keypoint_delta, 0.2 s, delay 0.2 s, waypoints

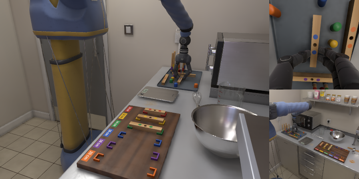R 345 469 1402, 0 100 1, -93 0 36, 17, tips 0 -20 176, 15 19 178, -15 18 178. Base. Camera 498, 0 38 93, 100 0 0

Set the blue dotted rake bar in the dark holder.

R484456462487501505515501495t500514495i500490496m500488495 B500501500
